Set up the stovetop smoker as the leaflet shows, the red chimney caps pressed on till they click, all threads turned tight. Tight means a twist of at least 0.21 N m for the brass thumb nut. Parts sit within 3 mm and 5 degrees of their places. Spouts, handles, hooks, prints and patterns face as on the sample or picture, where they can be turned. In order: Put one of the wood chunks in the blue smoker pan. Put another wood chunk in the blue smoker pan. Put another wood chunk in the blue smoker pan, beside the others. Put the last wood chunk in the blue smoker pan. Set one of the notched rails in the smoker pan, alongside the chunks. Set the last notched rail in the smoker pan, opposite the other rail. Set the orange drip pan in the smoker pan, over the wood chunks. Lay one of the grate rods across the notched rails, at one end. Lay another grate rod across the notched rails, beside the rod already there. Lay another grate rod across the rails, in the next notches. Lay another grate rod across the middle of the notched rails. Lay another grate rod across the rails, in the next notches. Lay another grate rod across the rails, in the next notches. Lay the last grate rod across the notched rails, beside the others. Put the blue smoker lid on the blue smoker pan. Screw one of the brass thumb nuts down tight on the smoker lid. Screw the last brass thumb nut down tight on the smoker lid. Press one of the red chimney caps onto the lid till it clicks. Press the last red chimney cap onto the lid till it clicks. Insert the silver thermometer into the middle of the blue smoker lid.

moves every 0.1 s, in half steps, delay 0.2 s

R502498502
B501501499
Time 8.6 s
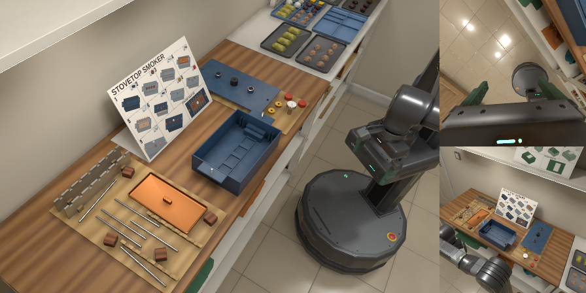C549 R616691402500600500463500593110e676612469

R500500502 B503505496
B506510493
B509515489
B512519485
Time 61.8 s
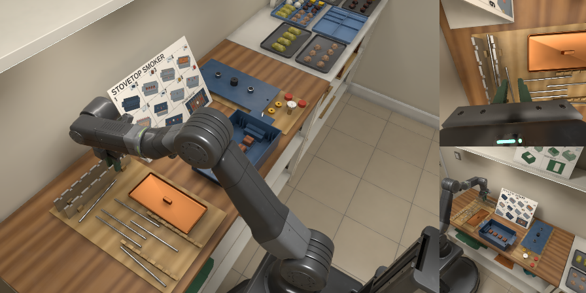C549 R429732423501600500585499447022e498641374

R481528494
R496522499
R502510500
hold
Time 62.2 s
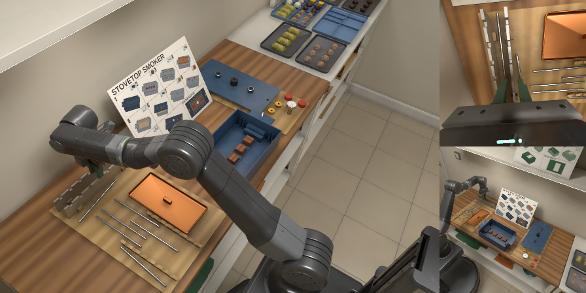C549 R415738419501600500585499447022e490649374

hold
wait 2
R503498503
hold
hold
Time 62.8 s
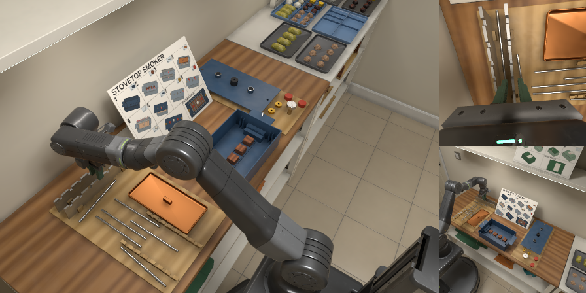C549 R415740419500600500585500447022e490650374

hold
R504514501
R504528501
R504536501
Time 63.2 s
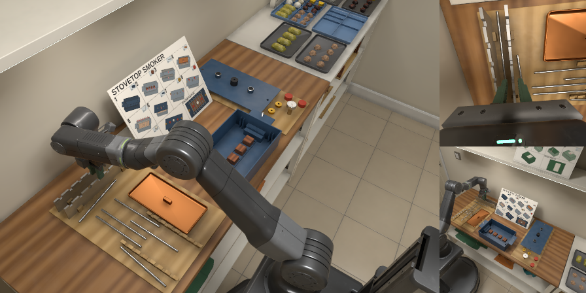C549 R415740420500600500585500447022e490650374

R502534500
R502528500
R502520500
R502510500
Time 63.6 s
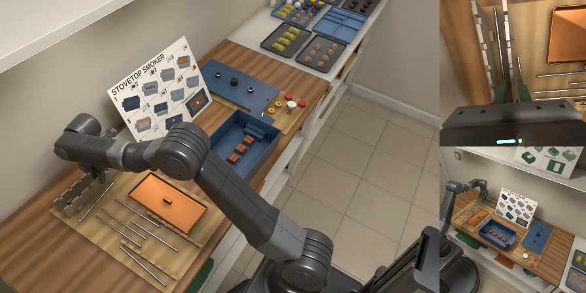C549 R416747420500600500585500447022e488652375

hold
hold
R502498498500500500478
hold
hold
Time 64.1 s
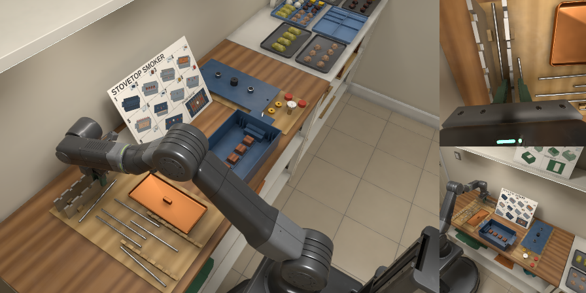C549 R416750420500600500585500447022e488653375

hold
hold
hold
R502482500
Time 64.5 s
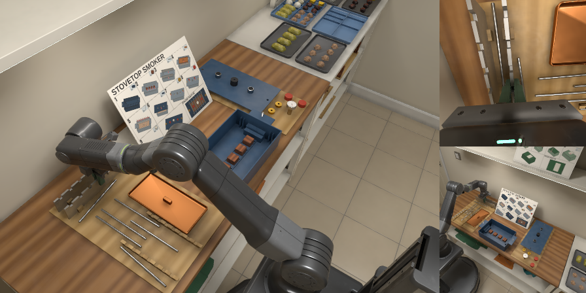C549 R416750420500600500585500447006e488653375

R502462500
R504444501
R510438500
R533432501
R561434503500502500500
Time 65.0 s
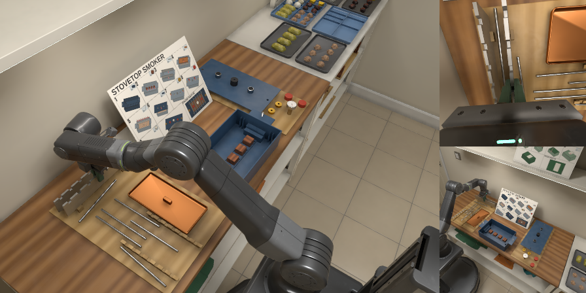C549 R416744420500600500585500447006e489651375

R586452509
R599474514
R606486521
R606488529
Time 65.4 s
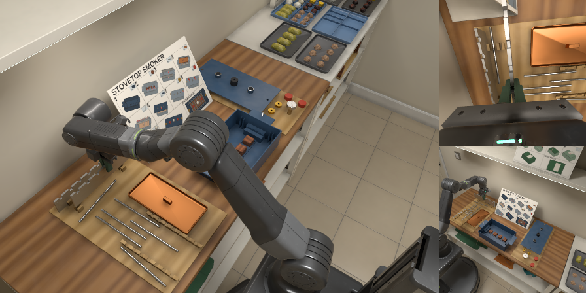C549 R425732421500600500585500447006e500639373

R603488537500502500500
R599488544
R596486548
R595486551
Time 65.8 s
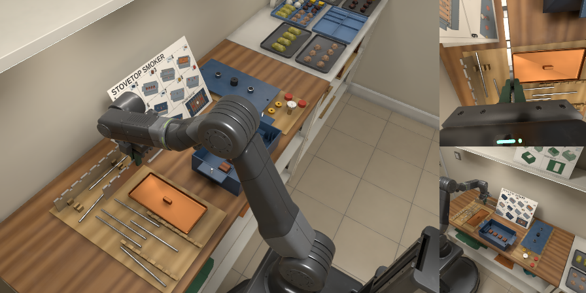C549 R450729427500600500584500446006e514629374

R594488555
R592488559
R589488560500502500500
R589488562
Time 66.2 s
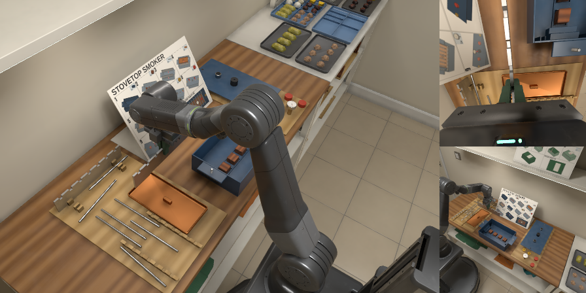C549 R468727437500600500584500446006e525624378

R589488560
R587488560
R587486560
R587488560500502498500
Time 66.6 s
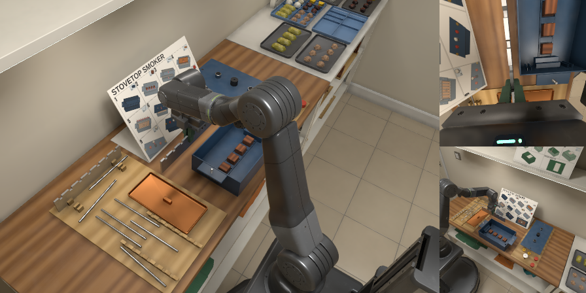C549 R487725450499600499584500445006e533622383

R586490558
R580496554
R562506542
R543516528
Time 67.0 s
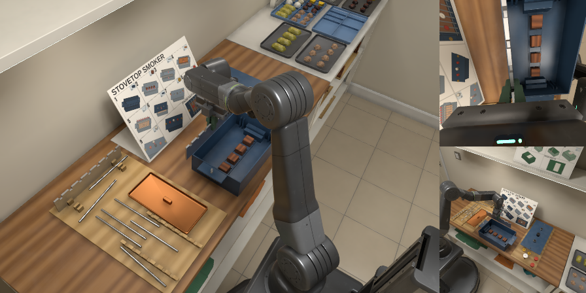C549 R508723465500600499583500445006e540623389

R522520513
R508518502
R499510496
hold
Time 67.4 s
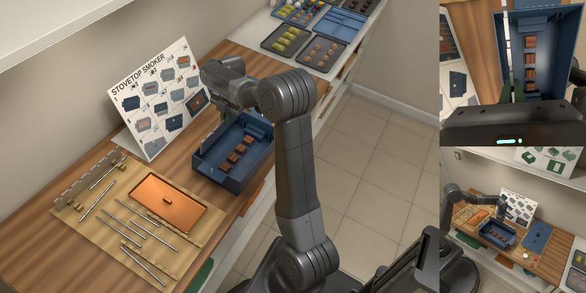C549 R518726473500600499583500445006e542625394

hold
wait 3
R499496494
hold
hold
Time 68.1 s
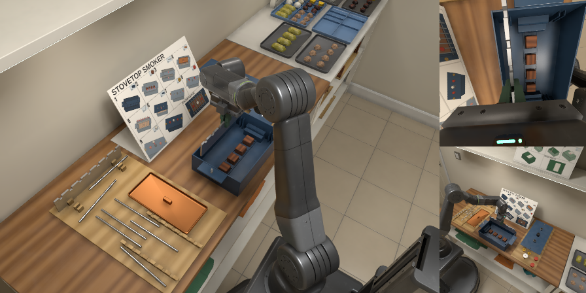C549 R518728472500600499583500445006e542625395

hold
R500510498502500500500
R502526498
R500540498
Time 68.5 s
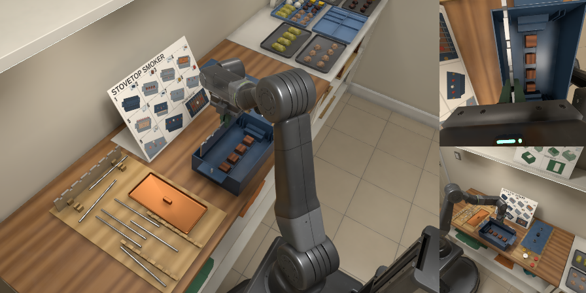C549 R518728472500600499583500445006e542625394

R500546498
R500548498
R500548498
R501546496
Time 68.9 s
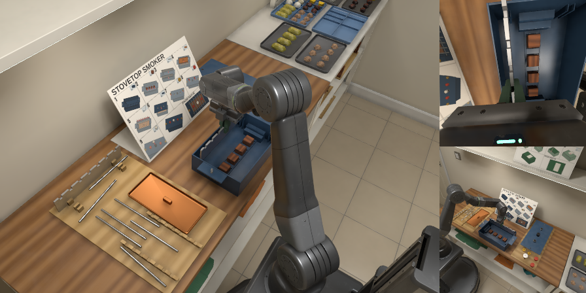C549 R518735472500600500583500445006e540627398

R501544496
R500532498
R500520498
R500508498
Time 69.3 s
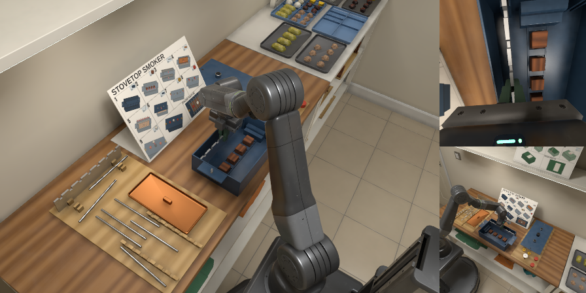C549 R518747472500600500583500445006e538631402

hold
hold
R501498496500500500510
hold
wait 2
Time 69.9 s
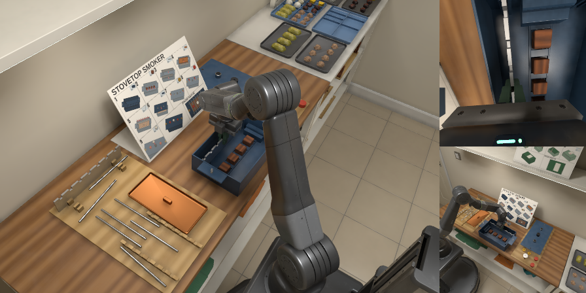C549 R518751472500600500583500445006e537632404

hold
hold
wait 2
R500482498
R500460498500500500506
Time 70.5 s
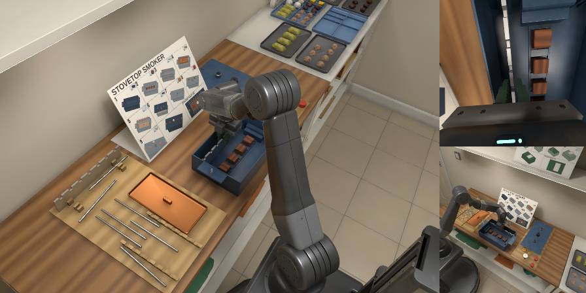C549 R518751472500600500583500445016e537632404

R498436498
R489424494
R457434480
R424456465
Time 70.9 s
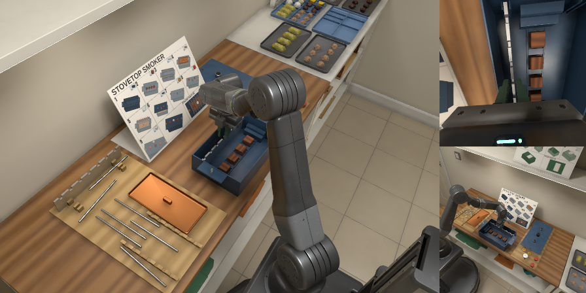C549 R517741472500600500583500445016e539629400

R403476456
R399490455
R401498456
R401500456500498500500
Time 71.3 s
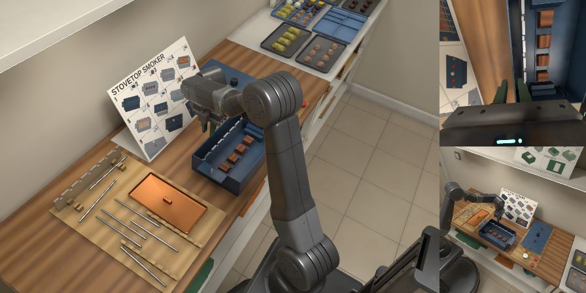C549 R503733466500600500583500445022e535626393

R399498455
R399496455
R401498456
R401498458
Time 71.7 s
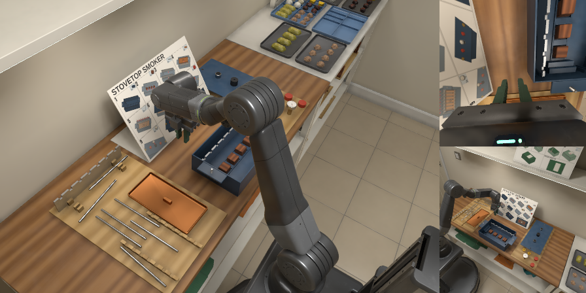C549 R481733457501600500584499445022e525629389

R401498458500498502500
R401498456
R401498456
R399498457
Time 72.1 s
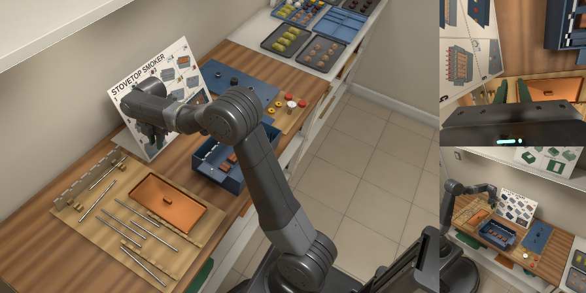C549 R457732447500600500584500446022e515633386

R401498458
R401498456
R401498456
R401500458500498502500
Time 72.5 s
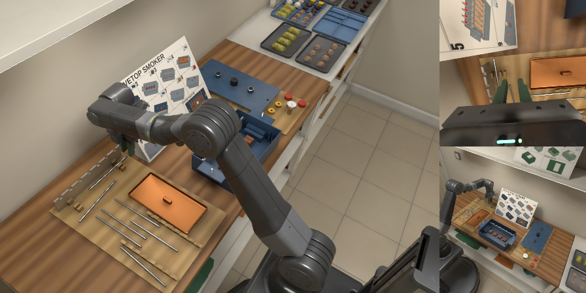C549 R435732438500600500584500446022e503640382

R405504459
R412508462
R437518472
R461528483
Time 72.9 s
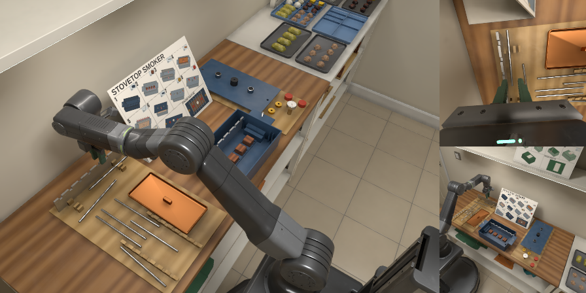C549 R413733429500600500585500447022e490652379

R483528492
R497522497
R504512499
hold
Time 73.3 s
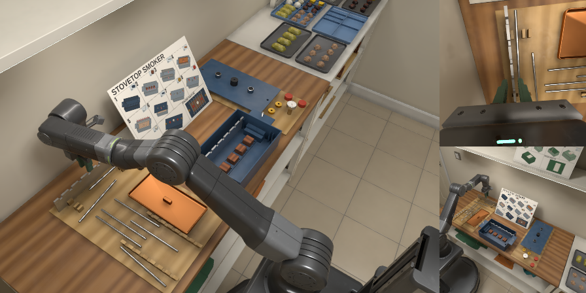C549 R406739426500600500585500447022e483661378

R502498500
hold
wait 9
R502514500
R502528502
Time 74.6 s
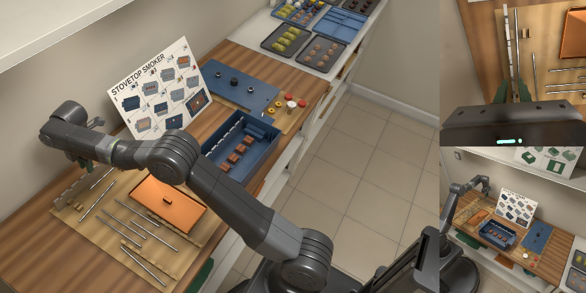C549 R406740426500600500585500447022e483661378

R503536503500498498500
R504534501
R502528498
R502520498
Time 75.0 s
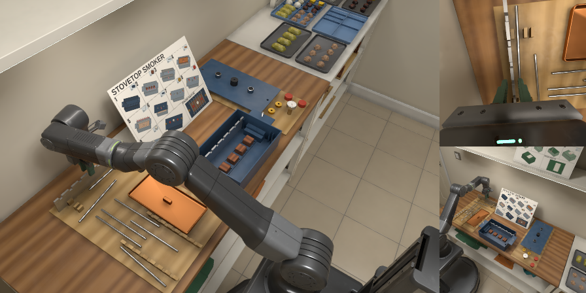C549 R406745426500600500585500447022e482663379

R502510498
hold
hold
R502498500502500502478
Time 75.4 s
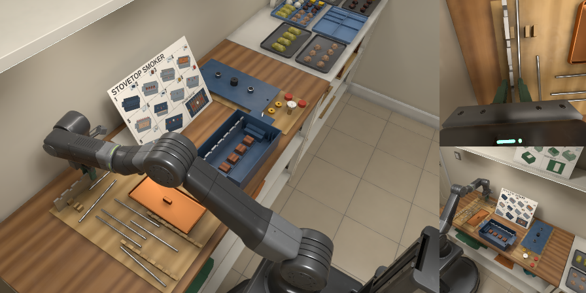C549 R406750426501600500585499447022e481665379

hold
R502496500500500500500
hold
hold
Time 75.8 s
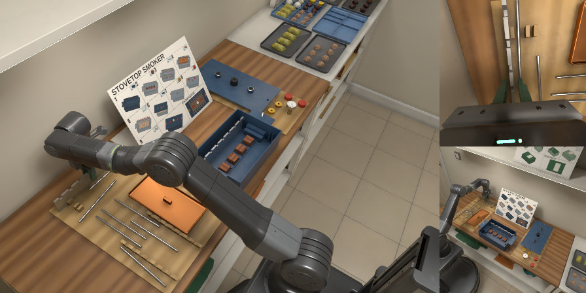C549 R406750426500600501585501447021e482664379

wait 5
R504500501
R503500503
hold
hold
hold
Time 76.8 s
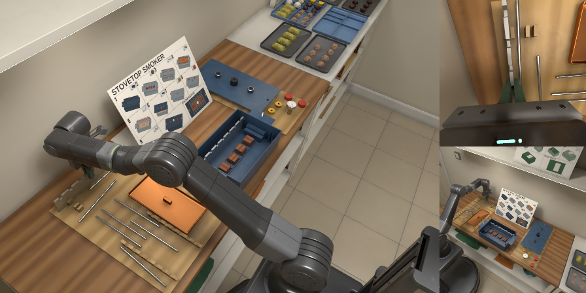C549 R406750426500600500585500447006e482664379

R504484501
R504464501
R502444500
R505434497
R518420492
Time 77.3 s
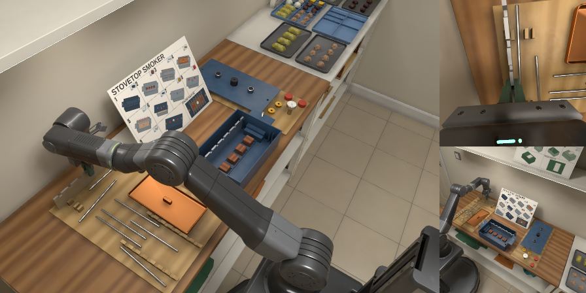C549 R406745426500600500585500447006e482663379

R536414483500502500500
R563428473
R586454463
R598476462
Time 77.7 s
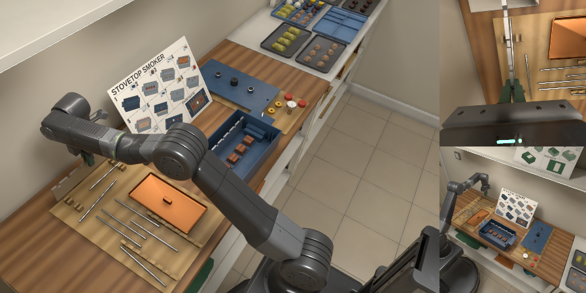C549 R410731425500600500585500447006e488654376

R603488467
R607494478
R609494487
R610494495
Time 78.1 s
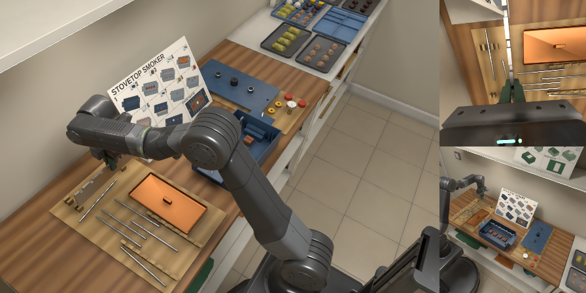C549 R430725417500600501585500447006e504635370

R609494505
R609494516500502500500
R607494523
R606494531
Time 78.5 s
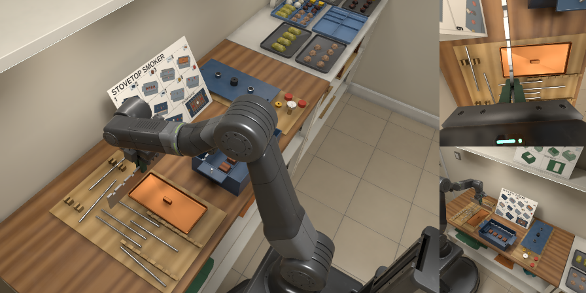C549 R456725416500600500585501447006e520623367

R603494537
R602494541500502498500
R601494545
R598494546
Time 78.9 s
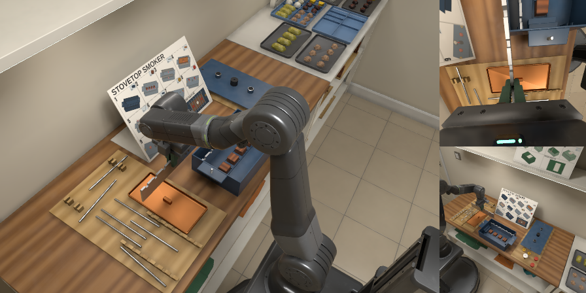C549 R478724424499600500584501446006e533617367

R599492544
R599492544
R601494545
R601494545
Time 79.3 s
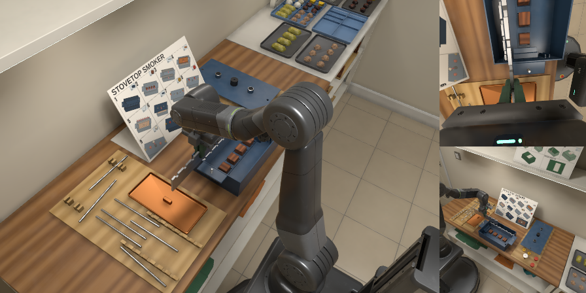C549 R497723432500600500584500445006e543615369

R599494544
R599494544500502498500
R599496544
R595498543
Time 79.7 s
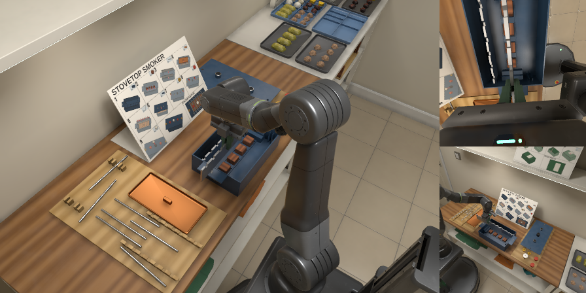C549 R519722442500600500584500445006e550613371

R589502542
R571510532
R547518520
R522522511
